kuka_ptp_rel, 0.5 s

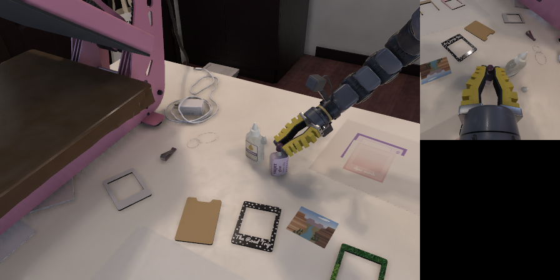R joints -8 26 15 16 53 25 37, 475 128 71, -1 88 -47, 100 0 -1, 6. Camera 15 448 536, 73 -26 -63, -38 -92 -7

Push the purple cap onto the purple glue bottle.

PTP_REL {A1 -0.15, A2 0.21, A3 0.03, A4 -0.10, A5 0.26, A6 0.03, A7 -0.29}
GRIP(28.5)
